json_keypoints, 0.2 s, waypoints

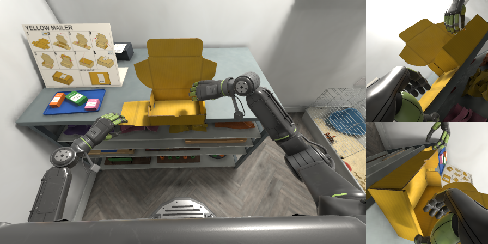R 560 -93 89, 66 7 -75, -10 99 0, 46, tips 15 17 124, 21 78 125, 4 77 125, -12 78 122, -28 80 109. L 456 265 15, 64 -32 -69, -51 49 -70, 46, tips 15 -17 124, 21 -77 125, 4 -77 125, -13 -78 122, -27 -80 109. Base. Head -1 54. Camera 94 -1 536, 59 -1 -81, -2 -100 0
{"right": {"points": [480.6, -101.5, 178.9, 563.5, -126.2, 89.4, 556.7, -60.5, 89.3], "thumb": [14.9, 16.5, 124.2], "index": [21.2, 77.7, 125.3], "middle": [3.6, 77.3, 125.1], "ring": [-12.5, 77.9, 121.6], "little": [-27.6, 80.1, 108.9]}, "left": {"points": [378.3, 303.5, 98.1, 438.7, 281.1, -8.3, 472.4, 248.9, 37.8], "thumb": [14.9, -16.5, 124.1], "index": [21.0, -77.3, 125.4], "middle": [3.8, -76.9, 124.9], "ring": [-12.9, -78.1, 121.7], "little": [-27.2, -79.8, 109.1]}, "base": [0.0, 0.0, 0.000], "head": [-0.019, 0.937]}

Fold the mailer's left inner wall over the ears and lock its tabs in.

{"right": {"points": [512.7, -34.1, 214.9, 549.7, -67.0, 100.7, 550.0, -0.8, 100.9], "thumb": [14.9, 16.2, 124.2], "index": [21.2, 77.0, 125.4], "middle": [3.6, 77.0, 125.0], "ring": [-12.4, 78.2, 121.5], "little": [-27.7, 79.9, 108.9]}, "left": {"points": [376.5, 301.6, 90.3, 437.5, 278.1, -15.5, 470.6, 246.2, 30.7], "thumb": [15.0, -16.4, 124.2], "index": [20.9, -77.3, 125.4], "middle": [3.8, -76.9, 124.8], "little": [-27.2, -79.9, 109.1]}, "base": [-0.2, -0.1, 0.000], "head": [-0.022, 0.936]}
